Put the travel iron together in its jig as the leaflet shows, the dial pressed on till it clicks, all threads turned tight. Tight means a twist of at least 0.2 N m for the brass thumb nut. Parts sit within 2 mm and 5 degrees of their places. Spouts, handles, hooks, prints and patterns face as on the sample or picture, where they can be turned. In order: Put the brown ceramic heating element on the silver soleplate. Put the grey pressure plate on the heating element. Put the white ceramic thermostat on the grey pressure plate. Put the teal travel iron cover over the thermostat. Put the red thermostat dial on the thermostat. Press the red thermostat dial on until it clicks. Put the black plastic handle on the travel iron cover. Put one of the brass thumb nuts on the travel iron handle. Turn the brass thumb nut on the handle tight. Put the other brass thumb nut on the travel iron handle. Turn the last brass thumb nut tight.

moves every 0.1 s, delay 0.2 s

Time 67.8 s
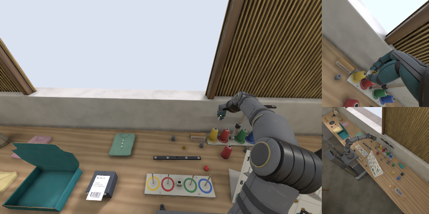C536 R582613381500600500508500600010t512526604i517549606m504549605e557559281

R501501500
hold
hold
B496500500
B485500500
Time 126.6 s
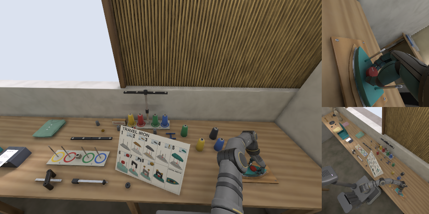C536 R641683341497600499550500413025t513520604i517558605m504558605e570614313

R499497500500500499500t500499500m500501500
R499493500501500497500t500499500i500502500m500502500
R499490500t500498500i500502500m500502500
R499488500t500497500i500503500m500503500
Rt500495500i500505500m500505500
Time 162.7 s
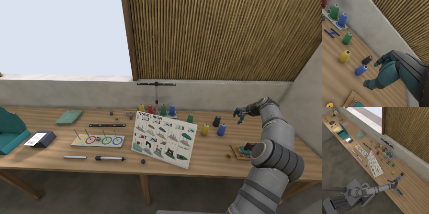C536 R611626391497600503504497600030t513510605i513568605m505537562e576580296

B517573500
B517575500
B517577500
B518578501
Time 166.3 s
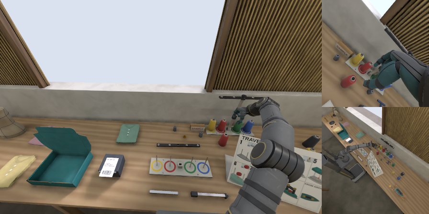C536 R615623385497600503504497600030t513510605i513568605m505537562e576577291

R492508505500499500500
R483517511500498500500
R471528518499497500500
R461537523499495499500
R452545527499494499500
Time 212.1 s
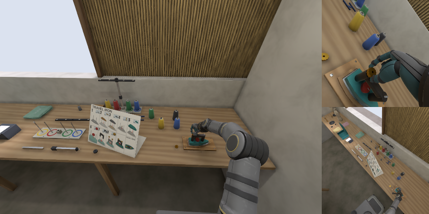C536 R563668399500600502479498598005t503527605i523552606m505538558e568581306

Rt512513495i495487495
Rt511515495i497486495
hold
Rt503499500i497501500
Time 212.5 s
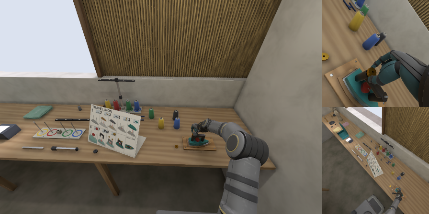C536 R563668398500600502479498598010t509524605i516555605m505538558e568581306

Rt502496500i498504500
Rt501495500i498505500
Rt497497500i502503500
Rt490500500i509500500
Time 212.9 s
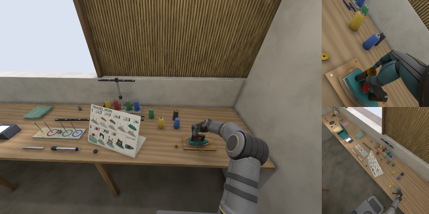C536 R563668398500600502479498598014t513521605i513558605m505538558e568581306

Rt486505500i514495500
Rt486507500i513493500
Rt494509499i507492499
Rt503512499i498489498
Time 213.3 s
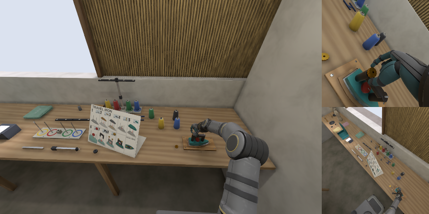C536 R563668398500600502479498598014t502521605i523558606m505538558e568581306

Rt511515498i493486496
Rt513509499i493488496
hold
Rt513508499i494490496
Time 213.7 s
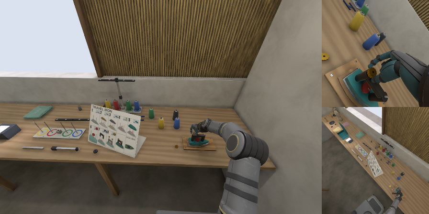C536 R563668398500600502479498598002t500529604i526550605m505538558e568581306

Rt512510498i493489496
Rt513511497i493489495
Rt513512496i493488495
Rt513513495i494488495
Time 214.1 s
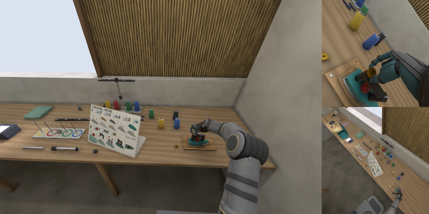C536 R563668398500600502479498598006t503526605i523552606m505538558e568581306

Ri495487495
Rt510515495
Rt504500500i497500500
Rt502498500i498503500
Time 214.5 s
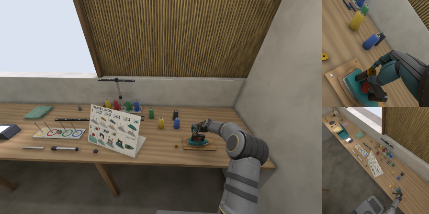C536 R563668398500600502479498598010t511523605i515555606m505538558e568581306

Rt501496500i498505500
Rt499497499i500503499
Rt493498499i506501499
Rt487502500i512497500
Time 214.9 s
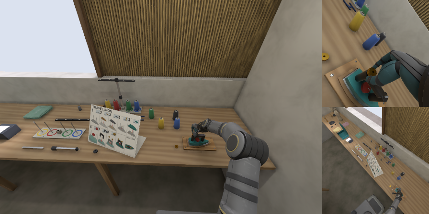C536 R563668398500600502479498598015t513520605i512559606m505538558e568581306

Rt485506500i514494500
Rt490508500i510492500
Rt499511500i501490499
Rt508514499i494487497
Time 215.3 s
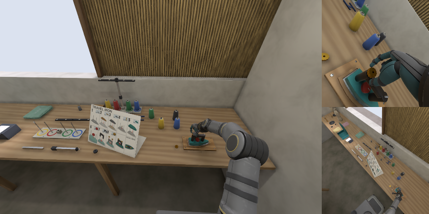C536 R563668398500600502479498598012t500522605i525556605m505538558e568581306

Rt512515498i492486496
Rt513509499i494489496
Ri494490496
Rt512509498
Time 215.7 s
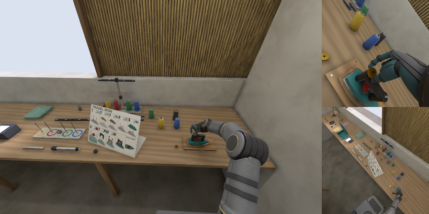C536 R563668398500600502479498598003t500529605i525550605m505538558e568581306

Rt513510497i493489495
Rt513511496i493488495
Rt513513496i493488495
Rt512514495
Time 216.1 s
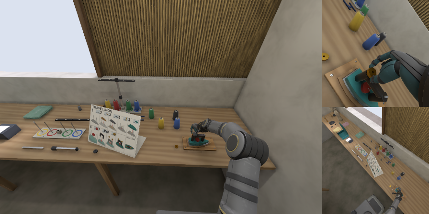C536 R563668398500600502479498598007t504526605i522553606m505538558e568581306

Ri497486495
Rt509516495
Rt503499499i497501499
Rt502496500i498504500
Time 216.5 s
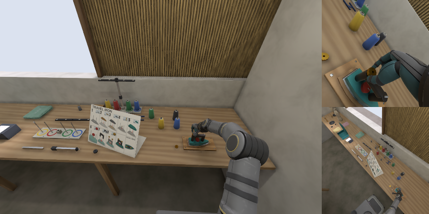C536 R563668398500600502479498598011t512523605i515555606m505538558e568581306

Rt500496500i499504500
R500501500t496497500i504503500
Rt489501500i510499500
Rt485505500i514495500
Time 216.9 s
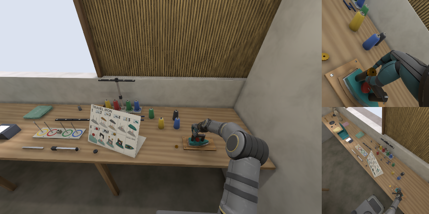C536 R563668398500600502479498598016t514520605i513559605m505538558e568581306

Rt486507500i512493500
Rt495509499i505491499
Rt505513499i497488498
Rt512515498i492485496
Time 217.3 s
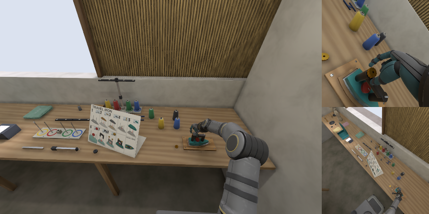C536 R563668398500600502479498598010t498523605i527554606m505538558e568581306

Rt513509499i493489496
Ri493490496
Rt512509498
Rt512510497i493489495
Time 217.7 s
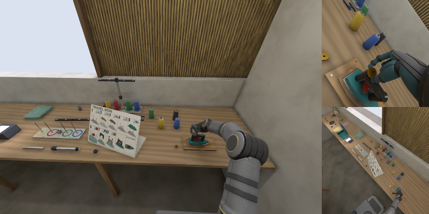C536 R563668399500600502479498598003t501528605i525550605m505538558e568581306

Rt512511497
Rt513512496i494488495
Ri494487495
Rt512515495
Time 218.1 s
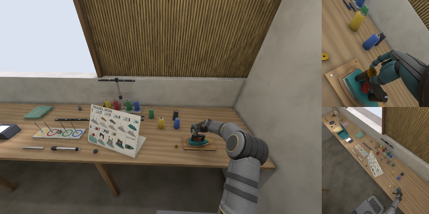C536 R563668398500600502479498598008t504525605i521553606m505538558e568581306

hold
Rt505500499i498501499
Rt503497499i499503499
Rt501496500i498505500
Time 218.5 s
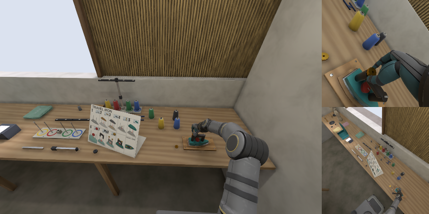C536 R564668398500600502479498598011t512523605i513555606m505538558e568581306

Rt498497500i501503500
Rt491500500i507501500
Rt486504500i513496500
Rt485507500i514493500
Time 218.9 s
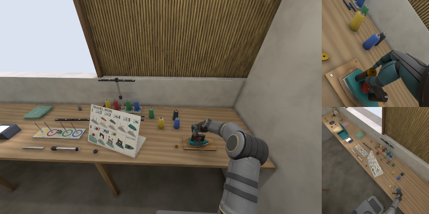C536 R563668398500600502479498598017t512519604i513560605m505538558e568581306

Rt492508500i508492500
Rt502511499i500490498
Rt510514498i493486496
Rt511514498i492486496
